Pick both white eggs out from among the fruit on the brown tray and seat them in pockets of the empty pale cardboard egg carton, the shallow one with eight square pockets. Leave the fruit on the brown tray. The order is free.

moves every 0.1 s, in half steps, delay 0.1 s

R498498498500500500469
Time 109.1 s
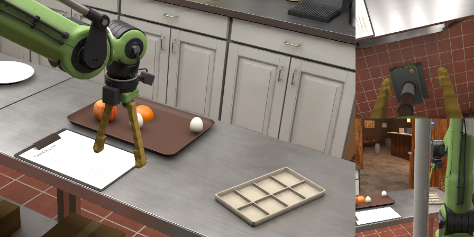C525 R477662534500600500586500448096e374533456

R500498506500502500500
R499498518500506500500
R500500540500508500500
R499502566500512500500
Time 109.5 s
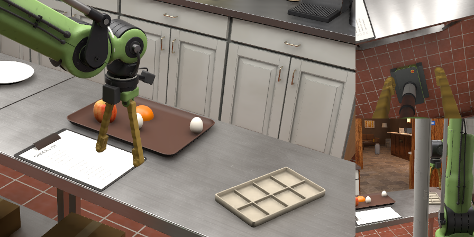C525 R477663537500600499584500446081e375533457

R498504588502514500500
R499506598502514500500
R499506602502514500500
R499508606502516500500
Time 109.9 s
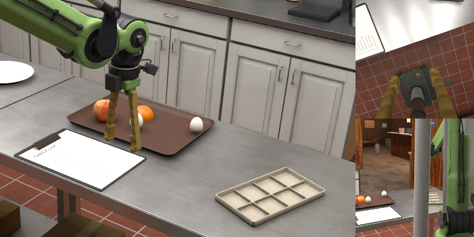C525 R477664557500600499578499438065e384534465

R497508604502516500500
R497506604502514500500
R499508606502514500500
R499510604504514500500
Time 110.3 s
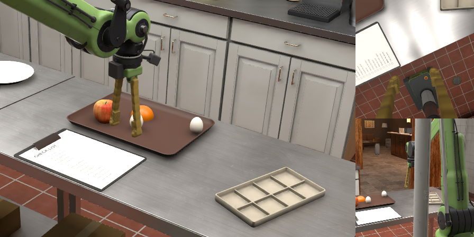C525 R477666580500600498571499429065e394537479

R499510606504514500500
R499510606502514500500
R499512604502516500500
R499512604502516500500
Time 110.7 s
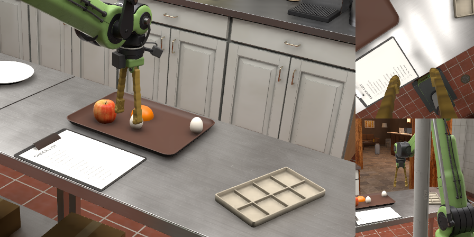C525 R477669604500600499562499422065e401543494

R499514604502514500500
R499514604504514500500
R499516602504514500500
R499516600502514500500
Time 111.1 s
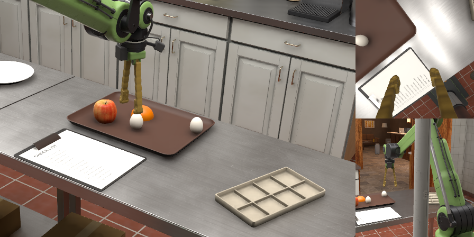C525 R477673627500600499553499415065e407551511

R499518602502516500500
R499522604502516500500
R499524602502514500500
R499526600502514500500
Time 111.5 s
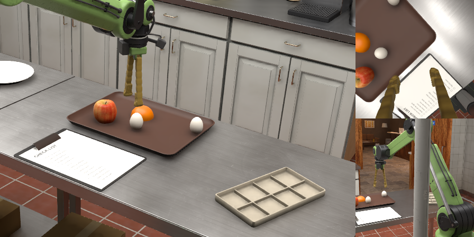C525 R477678650500600499543499410065e412563527

R499532598504514498500
R500536596504514498500
R500542586502514500500
R499552574502514500500
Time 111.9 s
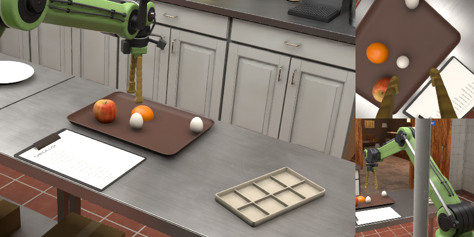C525 R477686672500600499533499406065e416579543

R498548550502514500500
R499532522502510498500
R502518504504506498500
R500506500
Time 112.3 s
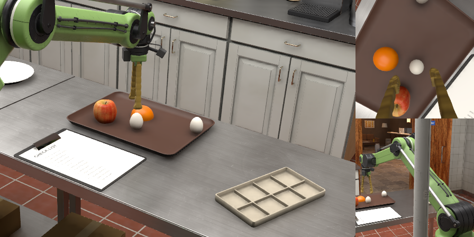C525 R477695681500600499524499403065e418593553

hold
R500496500500500500500
hold
hold
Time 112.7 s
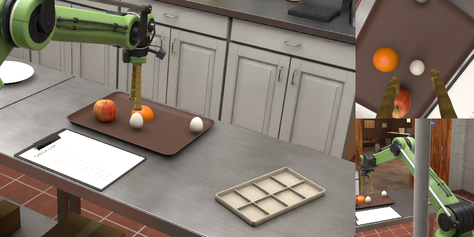C525 R477696681500600500524500403065e418593553

hold
hold
R498494498
hold
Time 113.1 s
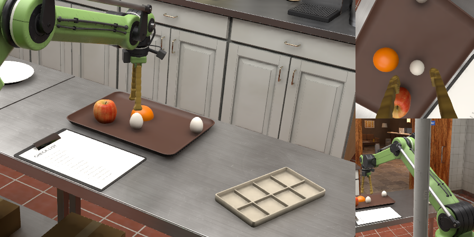C525 R477696681500600500524500403065e418593553

hold
hold
R502512496
R504528494
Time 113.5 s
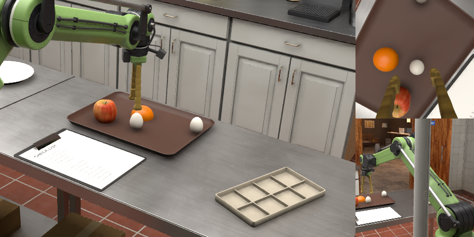C525 R477696681500600500524500403065e418592553

R506540494
R506546494
R504544496
R502536498
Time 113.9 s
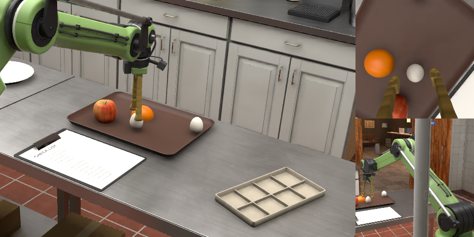C525 R478706680500600500524500403065e419595554

R500524498
R500512500
R498502500
hold
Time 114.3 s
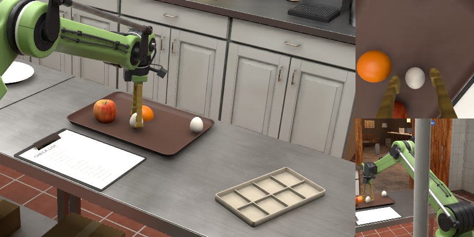C525 R479711680500600500524500403065e420598555

R500496498500500500473
hold
hold
hold
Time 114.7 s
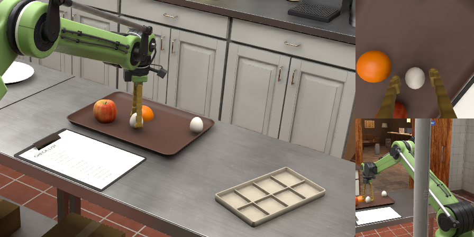C525 R479711680500600500524500403058e420598555

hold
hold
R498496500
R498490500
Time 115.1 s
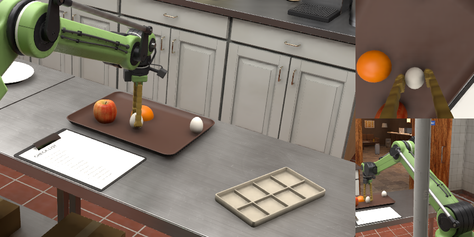C525 R479711680500600500524500403041e420598555

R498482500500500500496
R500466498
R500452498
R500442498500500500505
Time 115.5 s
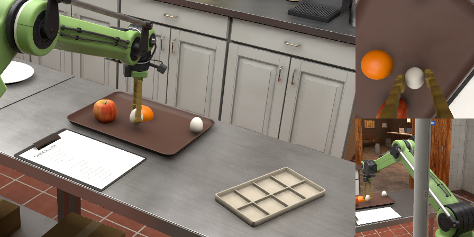C525 R479706680500600500524500403041e420596555

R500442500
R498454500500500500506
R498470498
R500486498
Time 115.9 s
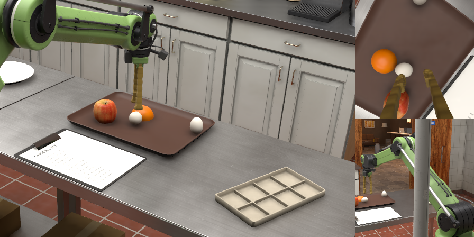C525 R478695680500600500524500403038e419593553

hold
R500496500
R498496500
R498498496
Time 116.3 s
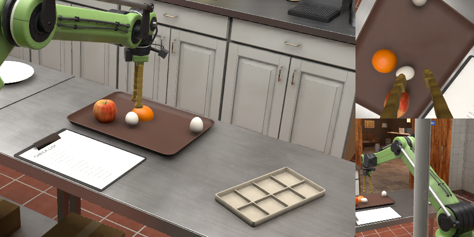C525 R479694680500600500524500403038e419592552

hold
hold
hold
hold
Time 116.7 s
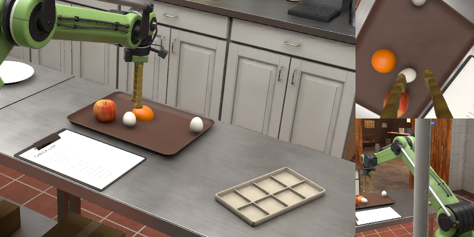C525 R478695679500600500524500403038e419592552

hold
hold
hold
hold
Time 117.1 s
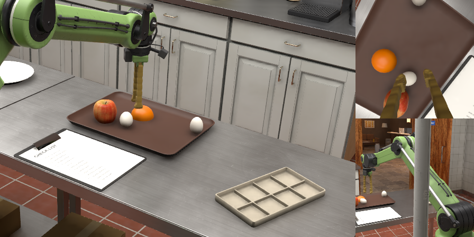C525 R478695679500600500524500403038e419592552

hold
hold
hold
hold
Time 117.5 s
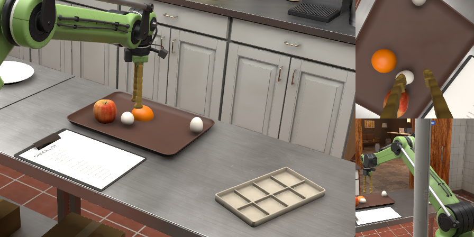C525 R478695679500600500524500403038e419592552

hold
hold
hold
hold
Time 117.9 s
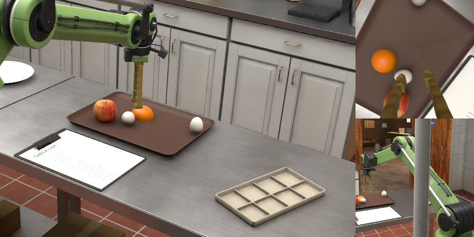C525 R478695679500600500524500403038e419592552

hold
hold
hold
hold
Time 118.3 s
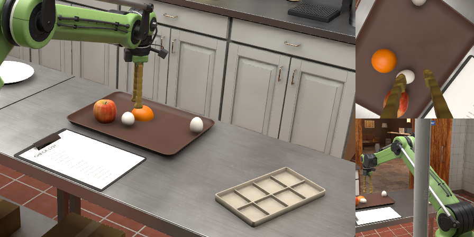C525 R478695679500600500524500403038e419592552

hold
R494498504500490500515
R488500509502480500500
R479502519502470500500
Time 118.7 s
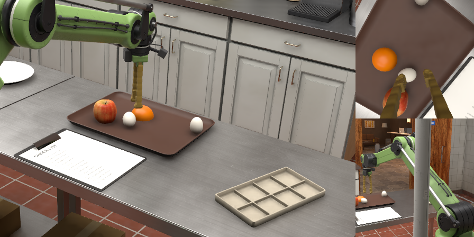C525 R478695680500600500529500404038e419592552

R473502523500464500500
R473502525500464500500
R477502521500460500500
R487498511500446500500
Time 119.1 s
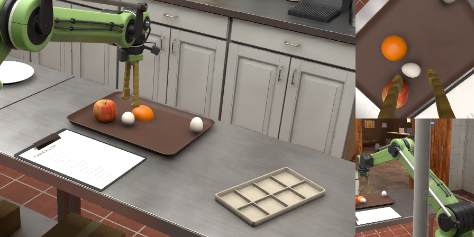C525 R473696685500600500553500415053e417595555

R496498504502432500500
R498498498502420500500
R500498498500412498500
R500496500500408498500
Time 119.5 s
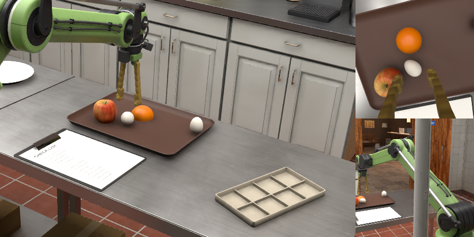C525 R471696686500600500589500455053e416595556

R500496500500408500500
R500496498500416500500
R498498500500430500500
R498496500500454500500
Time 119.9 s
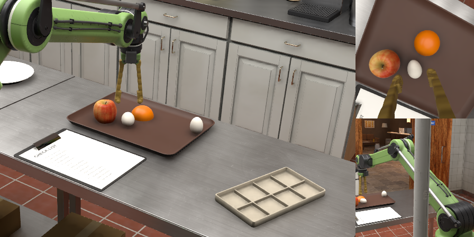C525 R472696686500600500598500518053e416595556

R500496498500480500500
R500498498
hold
hold
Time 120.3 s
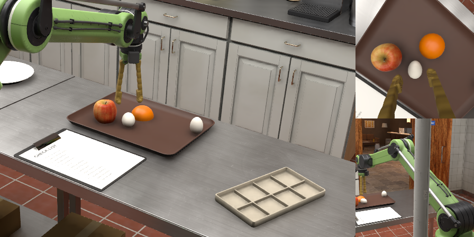C525 R472696686500600500594500533053e416595556

R500502498500508500500
R500512496500518500500
R500524494500524500500
R502536494500524500500
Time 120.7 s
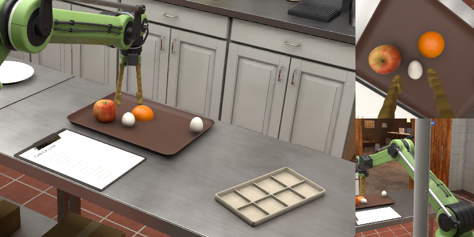C525 R472698685500600500597500524053e416596556

R502544496500518500500
R500544498
R498536498
R500526498
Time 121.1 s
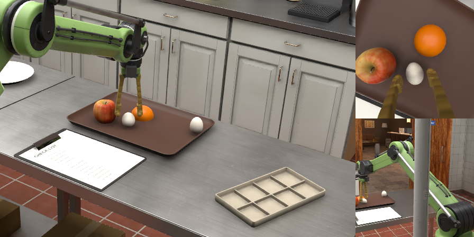C525 R472708685500600500599500514053e417598557

R500516500
R500508500
R498502500
hold
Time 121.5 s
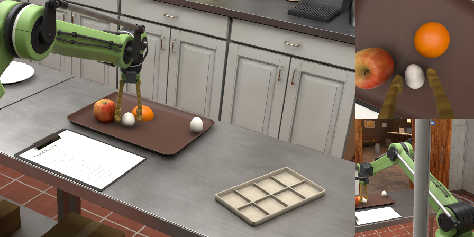C525 R472712685500600500599500514053e418600558

R500498500500500500485
hold
hold
hold
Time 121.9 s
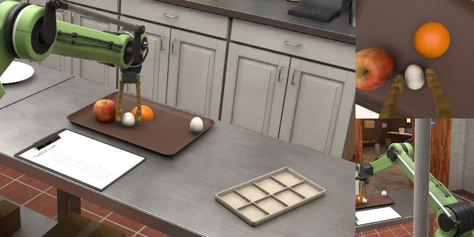C525 R472712685500600500599500514044e418601558

hold
R498496498500500500495
hold
R500490500
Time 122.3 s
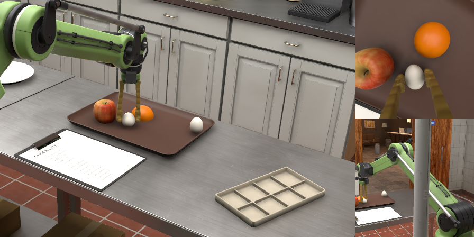C525 R472712685500600500599500514041e418601558

R500480500
R500464498
R498450498
R500440500
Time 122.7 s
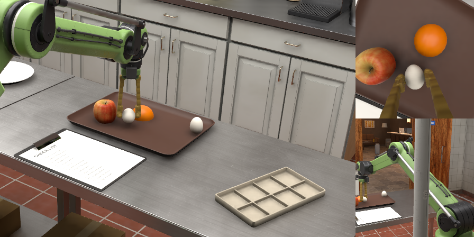C525 R472707685500600500599500514040e417599557

R500442500
R500454498
R498472498
R498484500
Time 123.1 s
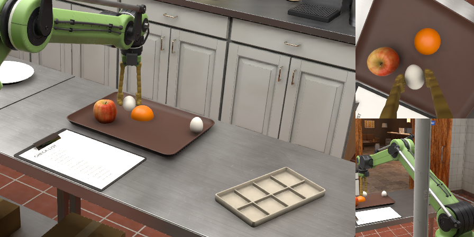C525 R472697685500600500599500514040e416595555

hold
hold
R500496498
R504484494
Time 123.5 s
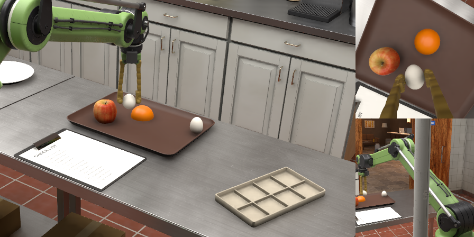C525 R472696685500600500599500514040e416595555

R511472488502496498500
R530466467502494498500
R551466446500494500500
R567470431500494502500
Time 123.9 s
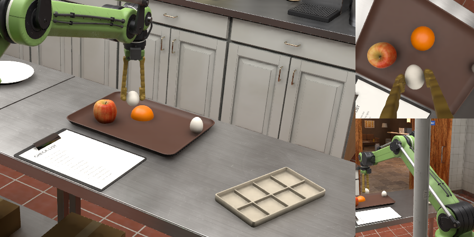C525 R476691680501600501599499517040e417590552

R576478423500492500500
R576486419498492500500
R578492417498492500500
R580496420498494498500
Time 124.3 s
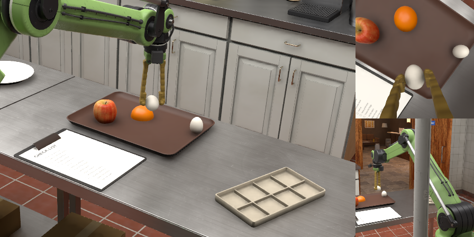C525 R493687663499600501597500522040e422582542

R578496419498494498500
R576496421500492500500
R578496419500492500500
R580498418498492498500
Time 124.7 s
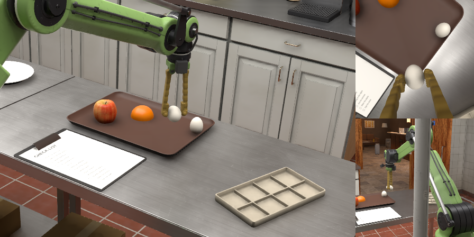C525 R510687646499600501596500528040e429577534

R578498419498494498500
R578496419500494500500
R578496417500492500500
R578496419498492498500
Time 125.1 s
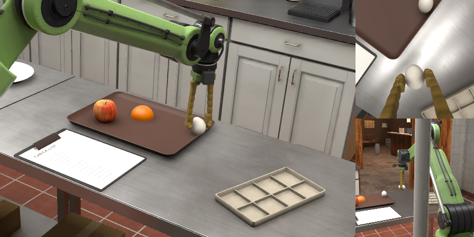C525 R527687628499600501594500533040e435574526

R578498419498492498500
R578498419500492500500
R578500419500494500500
R576506419498494498500
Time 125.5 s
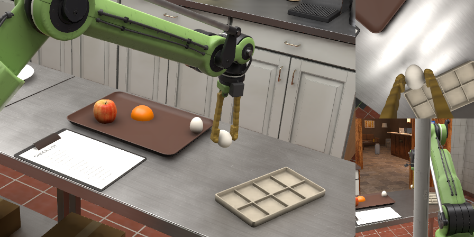C525 R544687611499600501592500538040e442574519

R576512419498492498500
R569522429500492498500
R559530441500494500500
R536530462498494500500
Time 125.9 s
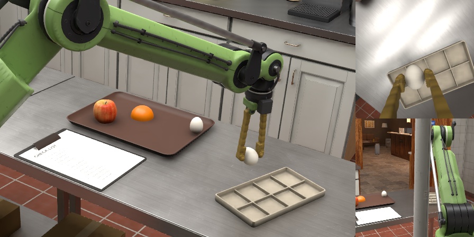C525 R560691595500600501590500543040e450577513

R517526481
R502514494500498498500
hold
hold
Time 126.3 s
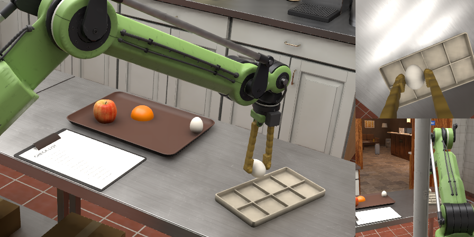C525 R563697591500600500589500546040e454580512

hold
R498510500
R498526502
R498542504
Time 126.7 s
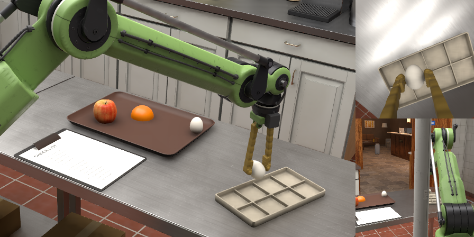C525 R563698591500600500589500546040e454580512

R498548502
R498546500
R500538500
R500526500
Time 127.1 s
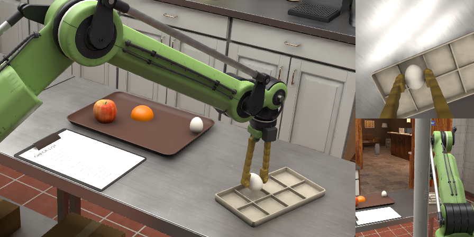C525 R563709592500600500589500546040e456584514

R498514498
R498508498
R500504498500500500524
hold
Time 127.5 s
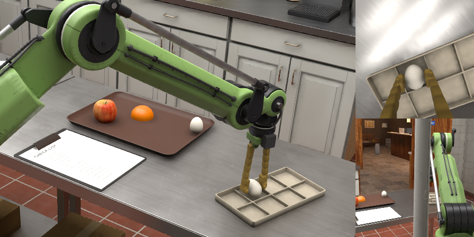C525 R563713592500600500589500546041e457586515

hold
hold
hold
hold
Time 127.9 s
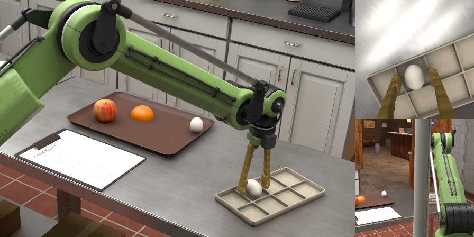C525 R563713592500600500589500546064e458586515

hold
hold
R500484498
R498466500
R496440504
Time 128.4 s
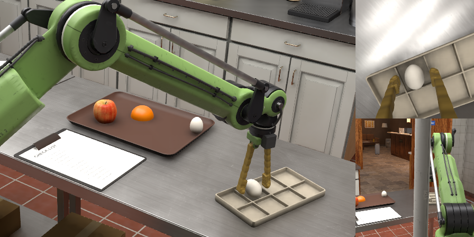C525 R563712592500600500589500546065e457586515

R493418512
R484414535502504500500
R473422561506510500500
R462440582508514500500
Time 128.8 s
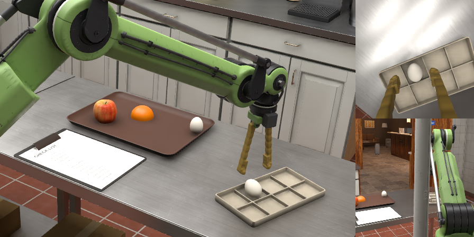C525 R561697596500600501590500545065e453581514

R458458590510518500500
R457474598512520503500
R457486602512520503500
R455494602512520503500
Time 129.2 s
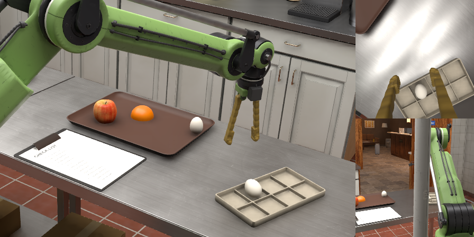C525 R553687616499600507594498533065e448580519

R453496604512520501500
R455496602512520501500
R455498602512520503500
R455500604514520503500
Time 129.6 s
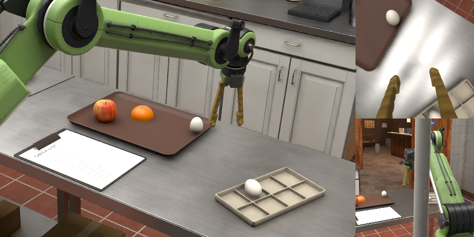C525 R544686638500599514598497518065e445585528

R455500602514520501500
R455504600512520501500
R457510600512520503500
R462522588512520503500
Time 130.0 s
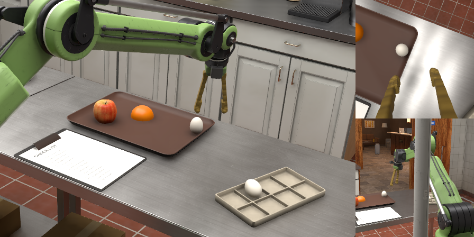C525 R534687661502598522600498503065e442591537

R469532573512518501500
R478532549512514501500
R491528522508512500500
R500512504
